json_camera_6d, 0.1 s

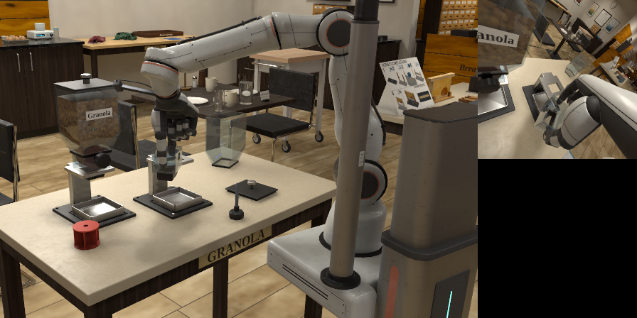R -193 -13 1465, -3 95 30, 12 -29 95, 50, tips 22 17 177, 22 114 178, 9 65 89, -15 61 79, -31 59 72. Camera 1506, 3 -95 -31
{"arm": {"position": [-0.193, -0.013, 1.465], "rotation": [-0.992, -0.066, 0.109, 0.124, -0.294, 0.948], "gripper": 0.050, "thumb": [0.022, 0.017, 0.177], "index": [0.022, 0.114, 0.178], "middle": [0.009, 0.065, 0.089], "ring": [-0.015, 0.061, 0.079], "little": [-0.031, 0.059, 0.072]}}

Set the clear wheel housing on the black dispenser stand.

{"arm": {"position": [-0.195, -0.063, 1.503], "rotation": [-0.938, -0.126, 0.324, 0.347, -0.277, 0.896], "gripper": 0.035, "thumb": [0.024, 0.050, 0.171], "index": [0.025, 0.081, 0.172], "middle": [0.009, 0.065, 0.089], "ring": [-0.015, 0.062, 0.079], "little": [-0.031, 0.059, 0.073]}}
